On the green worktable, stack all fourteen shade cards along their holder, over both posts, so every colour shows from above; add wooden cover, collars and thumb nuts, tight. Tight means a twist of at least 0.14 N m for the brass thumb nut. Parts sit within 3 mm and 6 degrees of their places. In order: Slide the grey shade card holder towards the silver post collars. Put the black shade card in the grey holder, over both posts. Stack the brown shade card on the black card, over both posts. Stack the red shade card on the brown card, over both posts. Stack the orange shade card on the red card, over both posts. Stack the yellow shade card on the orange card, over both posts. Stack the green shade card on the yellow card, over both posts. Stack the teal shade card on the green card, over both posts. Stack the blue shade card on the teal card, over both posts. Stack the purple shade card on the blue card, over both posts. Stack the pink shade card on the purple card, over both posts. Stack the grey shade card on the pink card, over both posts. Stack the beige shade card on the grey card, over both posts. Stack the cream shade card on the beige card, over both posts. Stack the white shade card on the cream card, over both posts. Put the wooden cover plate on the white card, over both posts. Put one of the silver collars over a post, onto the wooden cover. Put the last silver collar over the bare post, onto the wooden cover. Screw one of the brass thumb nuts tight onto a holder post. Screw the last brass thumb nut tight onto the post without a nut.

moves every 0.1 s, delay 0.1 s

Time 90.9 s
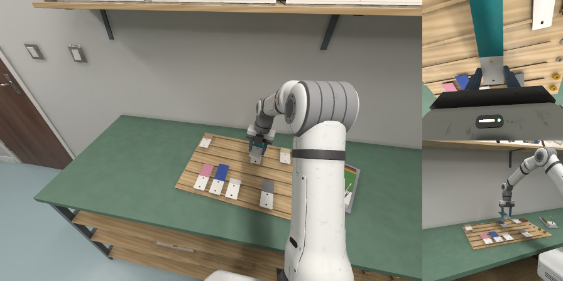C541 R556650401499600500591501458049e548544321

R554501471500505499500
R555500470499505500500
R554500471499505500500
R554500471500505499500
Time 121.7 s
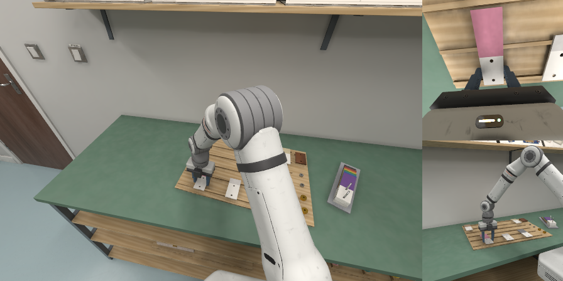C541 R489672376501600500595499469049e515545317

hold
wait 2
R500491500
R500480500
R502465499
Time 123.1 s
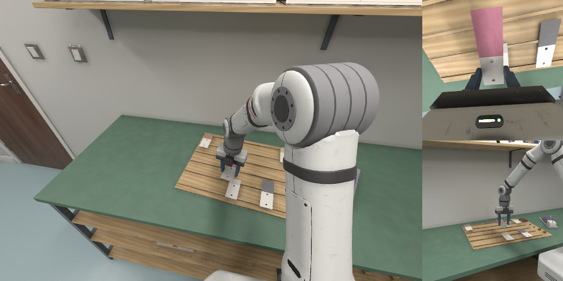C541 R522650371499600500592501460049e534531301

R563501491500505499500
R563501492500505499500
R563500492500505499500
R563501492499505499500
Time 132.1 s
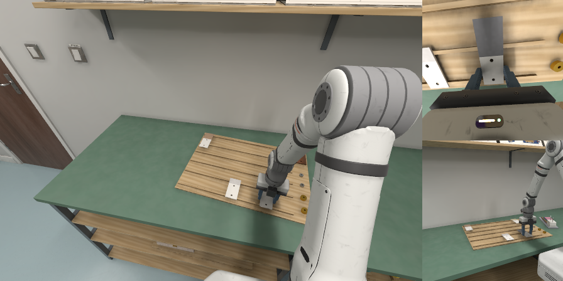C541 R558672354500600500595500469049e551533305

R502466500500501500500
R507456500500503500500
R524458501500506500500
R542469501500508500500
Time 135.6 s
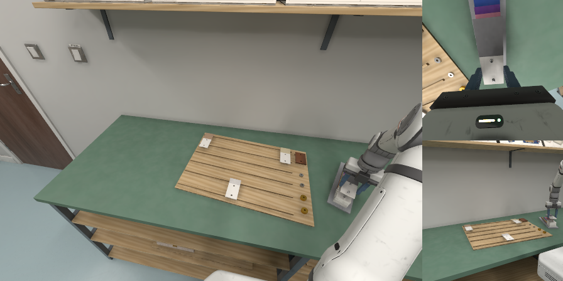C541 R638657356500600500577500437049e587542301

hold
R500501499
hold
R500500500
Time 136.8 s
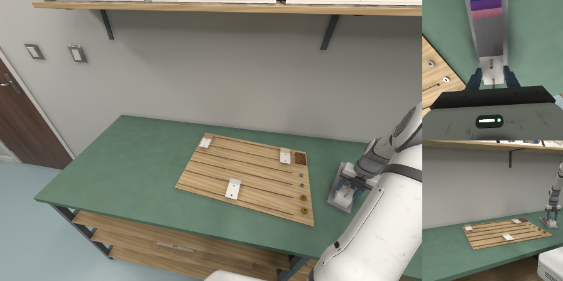C541 R638664356500600500577500437049e589544304

hold
R500499500500500500514
R500499500500500500513
hold
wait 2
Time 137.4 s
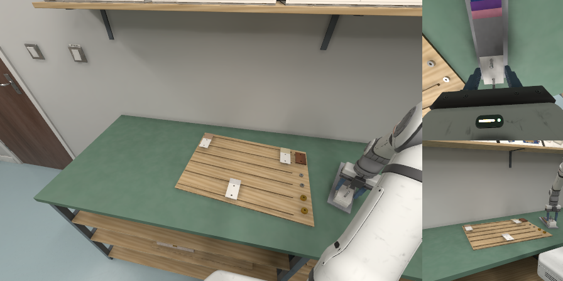C541 R638664356500600500577500437059e589544304

hold
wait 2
R500492499
R499481500500499500503
R493467504
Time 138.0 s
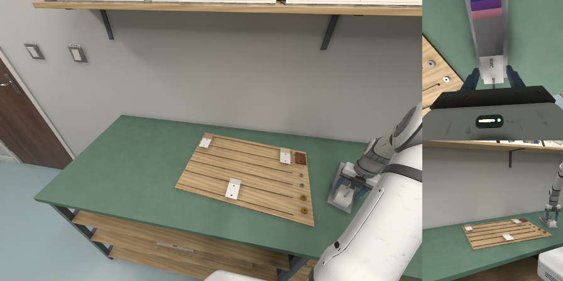C541 R638662356500600500577500437062e588544303

R483461510501498499500
R467474520501497499500
R452492528501497500500
R446502533501497500500
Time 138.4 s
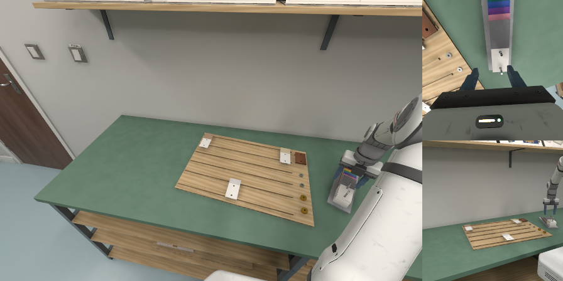C541 R631649361501600501579500439065e581538301

R445502533501497499500
R444502532501496499500
R444503533501496500500
R445503533501496500500
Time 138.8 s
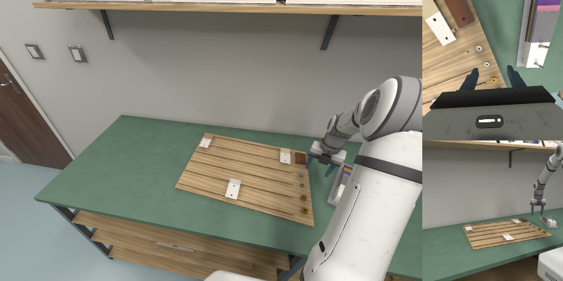C541 R607650375502600502582499443065e570537306

R446502533502496500500
R445502533502495500500
R445502533502495500500
R445503533502496500500
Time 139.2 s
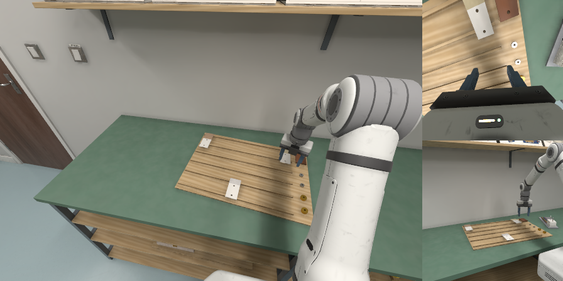C541 R583651389503600504586500448065e560539313

R445502533502496499500
R445502533502495499500
R445502533502495500500
R445503533502496500500
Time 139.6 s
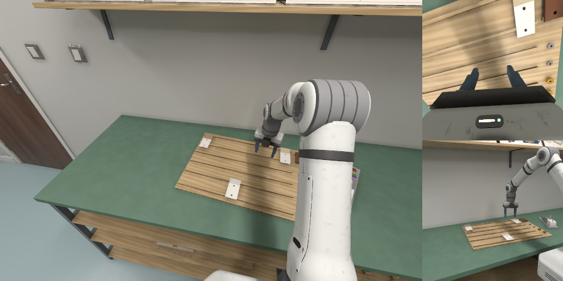C541 R559652404504600507589499454065e549543320

R445502533502496500500
R445502533502495500500
R445502533502495500500
R445503533501496500500
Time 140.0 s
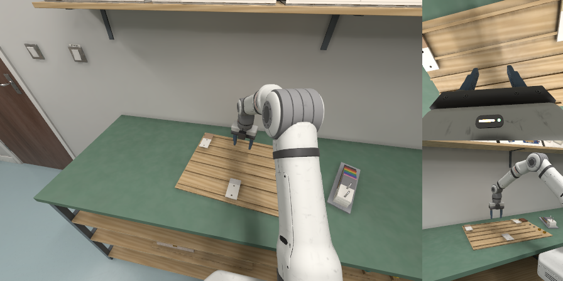C541 R535653418504599509592500460065e538552329

R445503533501496500500
R446507533502496500500
R447512532502497500500
R451520530502497500500
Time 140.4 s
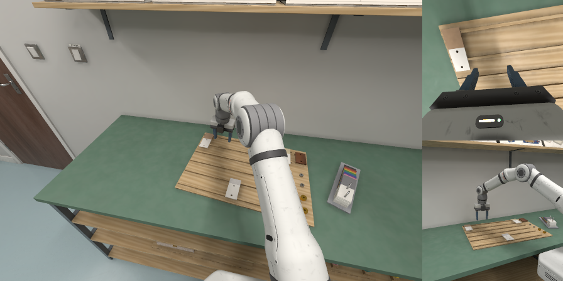C541 R512655432505599511594500465065e526567338

R458524527502497500500
R470521519
R482515511501499500500
R492508505
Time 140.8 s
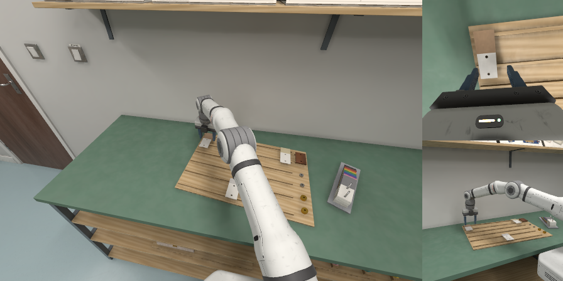C541 R494664442505599513595500469065e517590346

hold
hold
hold
hold
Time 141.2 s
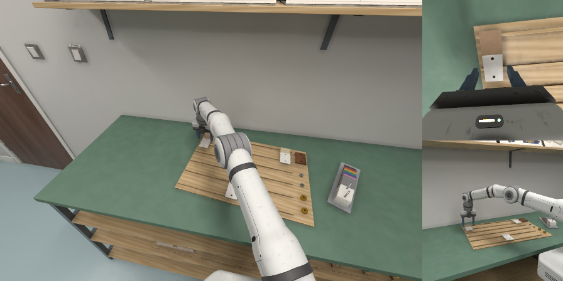C541 R492666444505599513595500469065e515594347

R500499500
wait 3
R500505499
R500511499500500500493
R500513499
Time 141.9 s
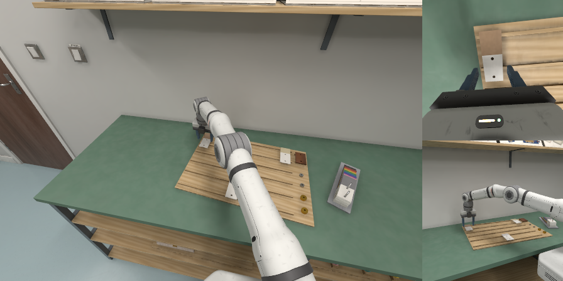C541 R492667444504599513595500469065e515594347

R501512499
R501508499
hold
hold
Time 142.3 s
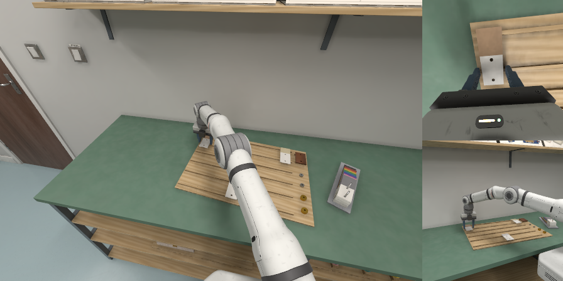C541 R492672443504599513595500469058e515595348

R500499500500500500480
hold
hold
hold
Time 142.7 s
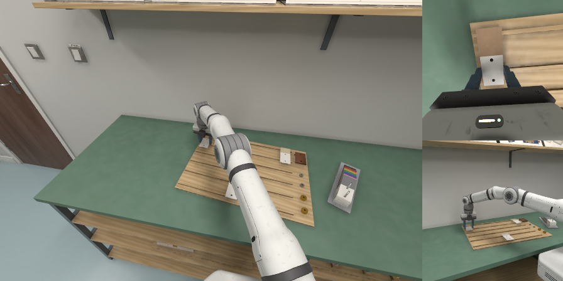C541 R492672444504599513595500469049e515596348

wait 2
R500492500
R500482499
R501466499500501500500
R505456496
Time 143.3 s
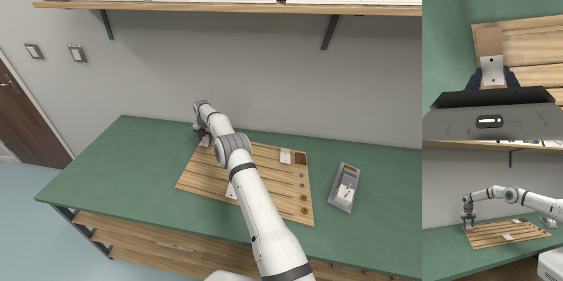C541 R492668444504599513595500469049e516594347

R518456489500502500500
R533465479500504500500
R545479472500504500500
R551492469499503500500
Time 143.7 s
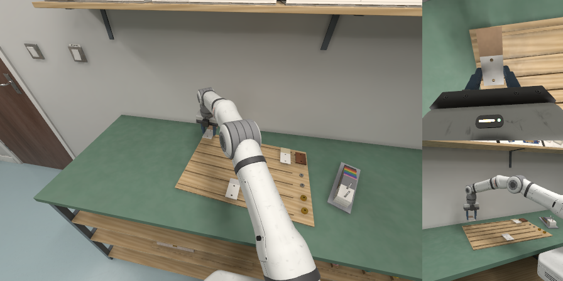C541 R499651439505599514594500466049e520576342

R553500468499503500500
R553501468500504500500
R553500468500504500500
R553500468499504499500
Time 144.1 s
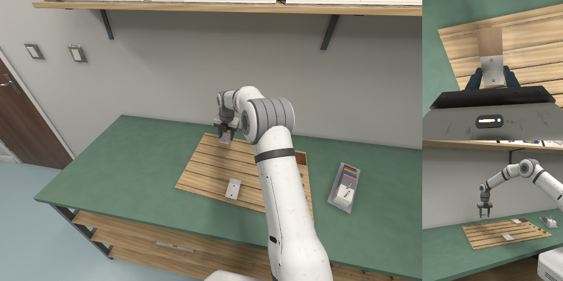C541 R522650426505599514592501461049e531556332

R552500468499504499500
R552500468500504500500
R553500468500504500500
R553500468499505500500
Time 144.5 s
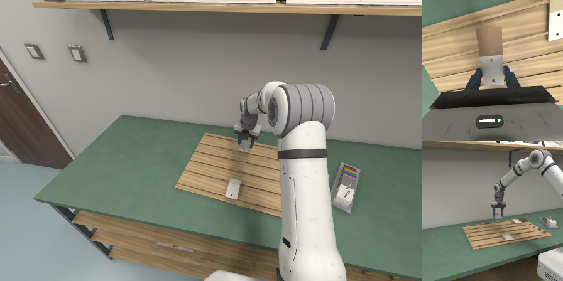C541 R544650412506599513590501456049e542545323

R552500469499505499500
R552500469500504499500
R552500469500504500500
R552500468499504500500
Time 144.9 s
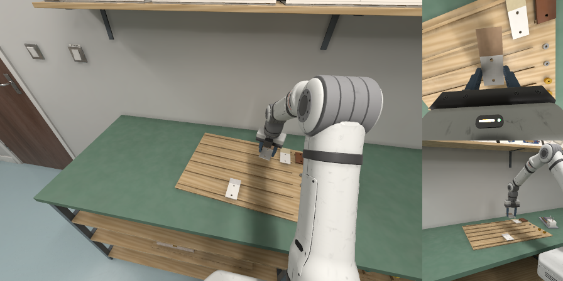C541 R567650399507599513587500450049e552539315

R552501468499504499500
R552500469500504499500
R553500469500504499500
R553500469500504500500
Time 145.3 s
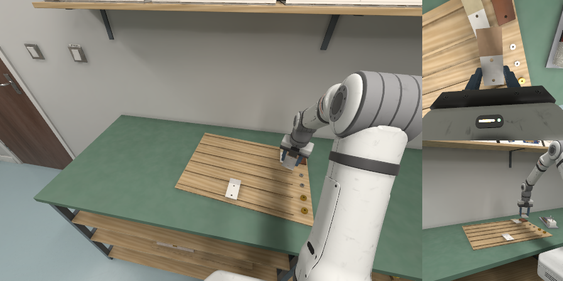C541 R590650385507599512584500445049e561535307

R552501469500504500500
R552500469500504499500
R552500469499503499500
R552500469499503500500
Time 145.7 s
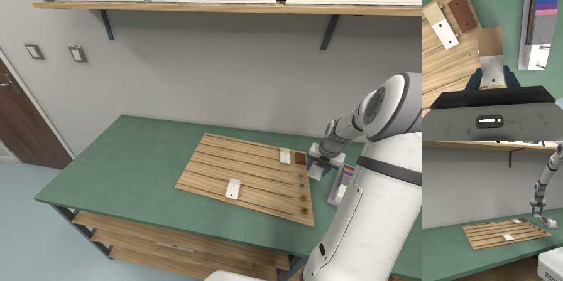C541 R612650372508599512580501441049e570534301

R548502472500503500500
R542503475500502499500
R531503482
R520503488500501499500
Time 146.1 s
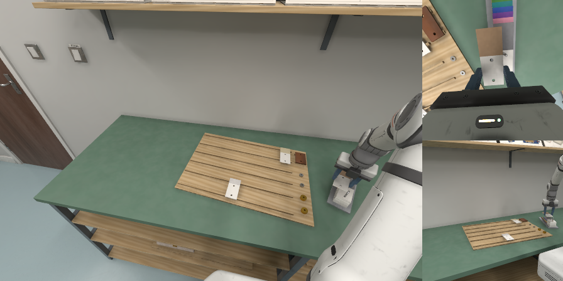C541 R633651360508599511578501438049e579535297

R509502494
R503500498
hold
hold
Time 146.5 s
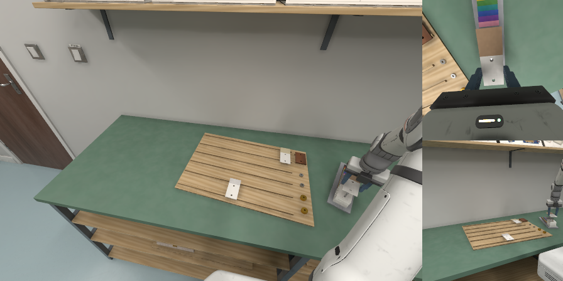C541 R638652356509599511578500437049e582536296

hold
R499501500
R499502500
R500504500
R500505500
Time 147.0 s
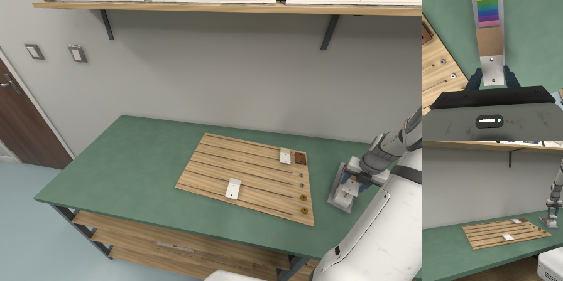C541 R638653357509599511578500437049e582536296

R500506500
R500506500
R500505500
R500505500
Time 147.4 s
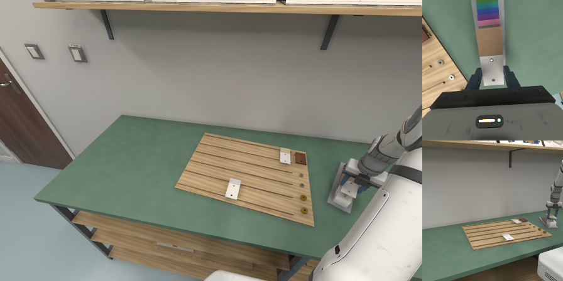C541 R638655357509599511578500437049e583537297

R500505500
R500505500
R500505500
R500505499
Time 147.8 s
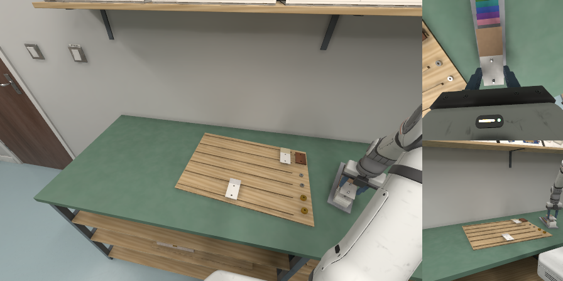C541 R638657357509599511578500437049e584538298

R500506500
R500506500
R500505500
R500505500
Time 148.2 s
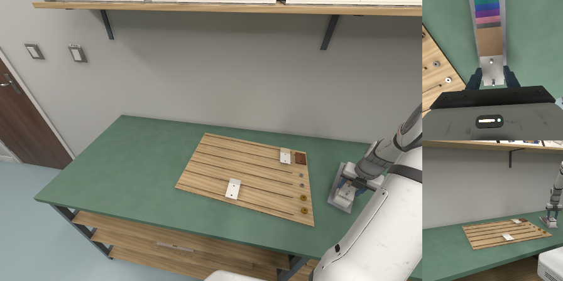C541 R638660357509599511578500437049e585539299

R500505500
R500505500
hold
hold
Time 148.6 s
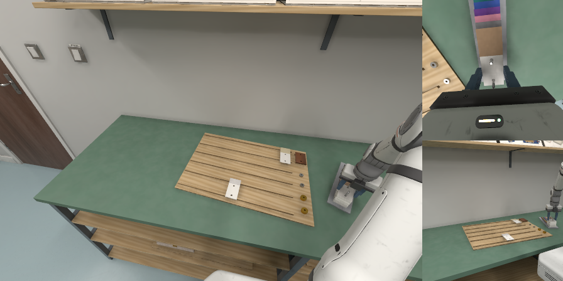C541 R638662357509599511578500437049e586540300

hold
R500500500500500500515
R500500500500500500513
hold
hold
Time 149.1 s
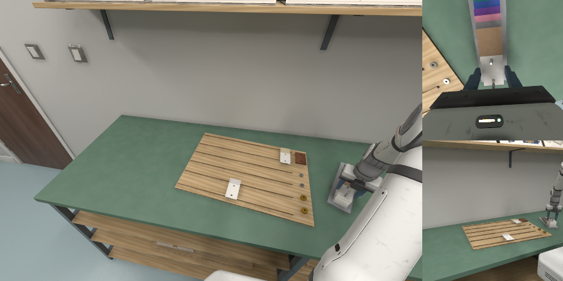C541 R638662357509599511578500437058e586540300

hold
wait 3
R500491500500500500503
R499482501
R494470507499498501500
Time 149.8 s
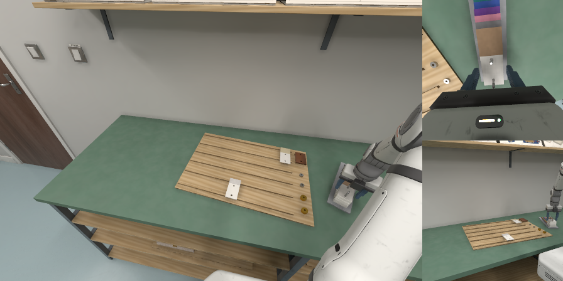C541 R638661357509599511578500437062e585540299

R487466516498496501500
R476479531498494502500
R467497544498492502500
R464507551497491502500
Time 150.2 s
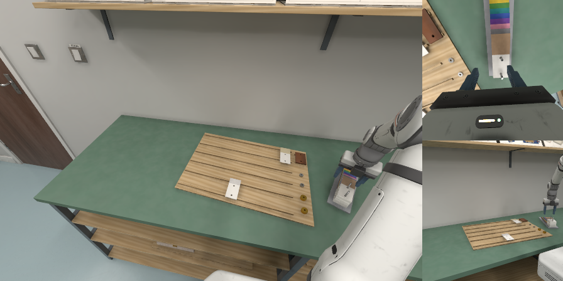C541 R633649364507599510581500441065e580537299

R463507551497490502500
R463506549497490502500
R463507549497491502500
R464512549497491502500
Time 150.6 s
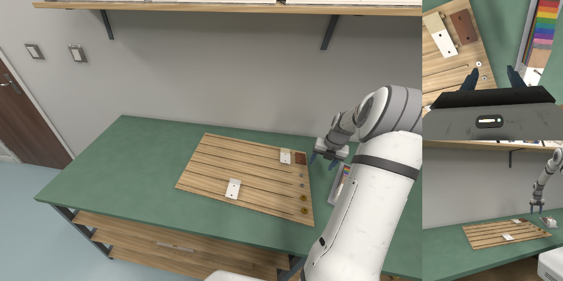C541 R617652385503600505588499453065e576544313

R465516548498491502500
R468521544498492501500
R472524537498493501500
R480521526499495501500
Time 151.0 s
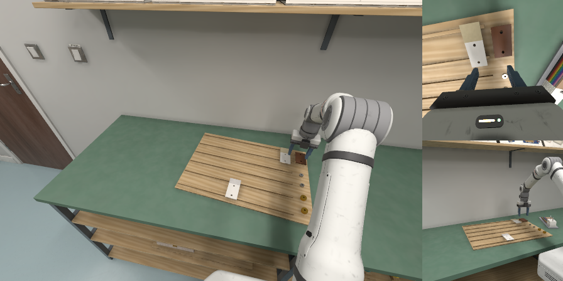C541 R602659406501600501594499465065e571556327

R489515516
R495507507
hold
hold
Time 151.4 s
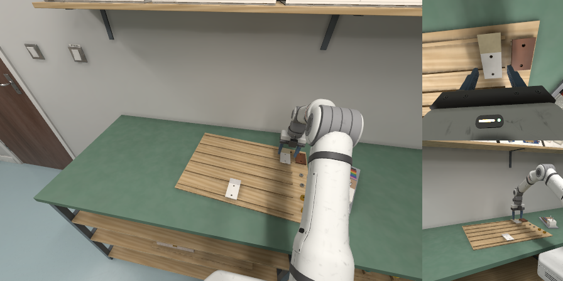C541 R596666414500600500595500469065e570564334

hold
hold
hold
hold
R500506500
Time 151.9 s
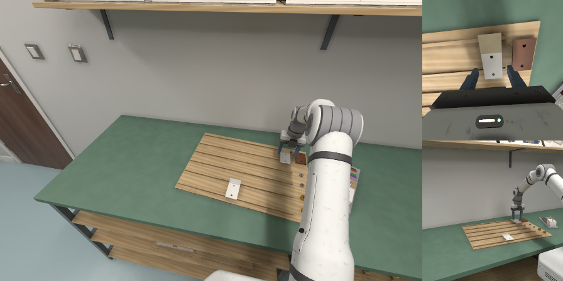C541 R596666414500600500595500469065e570564334

R500512500500500500493
R500515500
R500513500
hold
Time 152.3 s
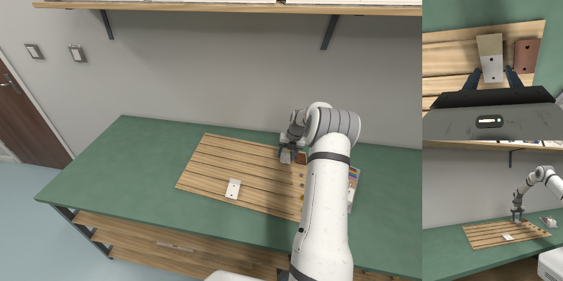C541 R596671414500600500595500469058e570566335

R500502500
hold
R500500500500500500480
hold
hold
